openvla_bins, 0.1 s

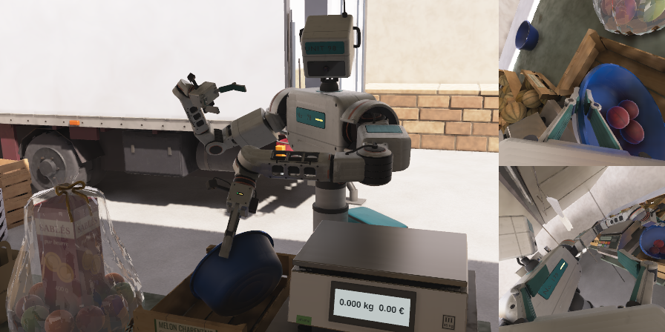R -63 -244 2008, 74 21 -64, -62 58 -53, 144. L -63 225 1431, -25 89 -37, -3 38 93, 10. Camera 657, -3 -97 -24

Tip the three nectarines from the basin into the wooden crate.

128 128 128 128 128 128 255 123 129 133 123 132 122 0
